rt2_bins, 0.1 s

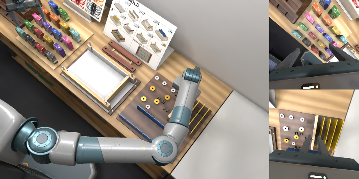R 603 -598 125, 0 0 -100, -21 -98 0, 28. L 599 306 223, 0 0 -100, 64 -76 0, 128. Camera 45 -619 1379, 36 19 -91, 47 -88 0

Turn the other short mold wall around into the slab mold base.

0 128 128 117 128 128 128 199 128 128 128 128 128 128 0
